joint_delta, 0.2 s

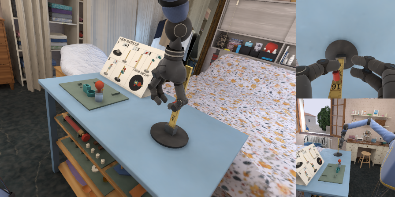R joints 123 33 -125 101 -65 18 51, 827 -209 146, 12 3 -99, -24 97 0, 23, tips 0 -24 159, 15 22 160, -15 22 160. Torso joints 502. Base. Camera 487 -648 422, 46 78 -43, 89 -43 18

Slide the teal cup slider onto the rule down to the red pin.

R510513504520492500504500t500500500i500500500m500500500 B500500500
